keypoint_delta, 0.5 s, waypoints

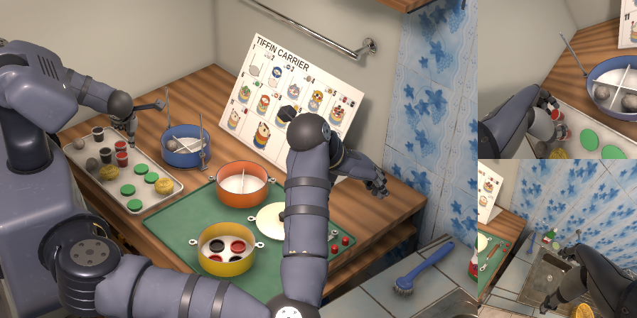R 193 940 1050, 0 100 0, 88 0 47, 96, tips 15 -12 123, 21 106 124, 4 106 125, -13 107 122, -28 104 102. L -311 1245 1644, 0 100 5, 13 5 -99, 22, tips 15 -21 124, 15 -73 125, 7 -43 73, -10 -40 63, -22 -39 57. Base. Camera 1332, -1 63 78, 100 1 0

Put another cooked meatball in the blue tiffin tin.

R500500500500500499500500499 L376524462529498504505499506t500501500i500501500m500500501r500500503l501500502 B500500500
